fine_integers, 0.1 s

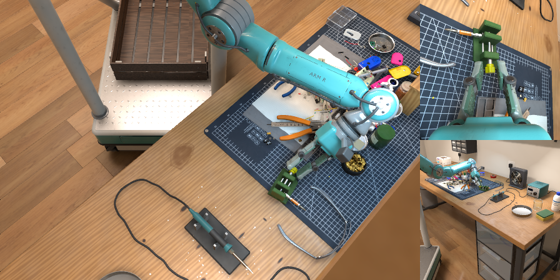R 790 449 31, 39 -68 -62, -47 -72 50, 24. Camera 1132 248 858, -45 -1 -89, -1 100 -1
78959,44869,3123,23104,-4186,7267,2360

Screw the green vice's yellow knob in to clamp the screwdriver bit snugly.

78932,44897,3083,23175,-4219,7265,1148
